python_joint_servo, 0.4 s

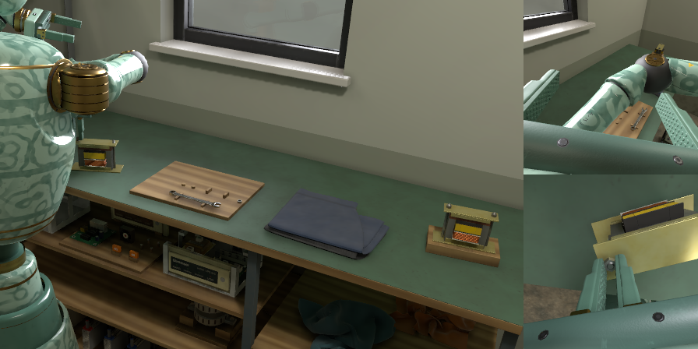R joints 94 -2 -106 71 -115 89 34, 482 51 113, 1 -1 -100, 22 -97 2, 12. L joints 113 50 -87 136 61 -27 -126, 399 -11 472, 38 -91 -18, -92 -35 -15, 110. Torso joints 342. Base. Camera -1065 -926 815, 89 20 -42, 25 -97 7
right.servo_j([1.638, -0.034, -1.847, 1.242, -1.999, 1.554, 0.597])
right.gripper.move(0.012)
left.servo_j([1.966, 0.877, -1.521, 2.370, 1.056, -0.465, -2.208])
left.gripper.move(0.110)
torso.move(0.342)
base.move(0.000, 0.000, 0.000)

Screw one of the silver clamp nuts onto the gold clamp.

right.servo_j([1.585, -0.017, -1.774, 1.245, -2.102, 1.617, 1.450])
right.gripper.move(0.000)
left.servo_j([1.966, 0.876, -1.521, 2.369, 1.057, -0.464, -2.208])
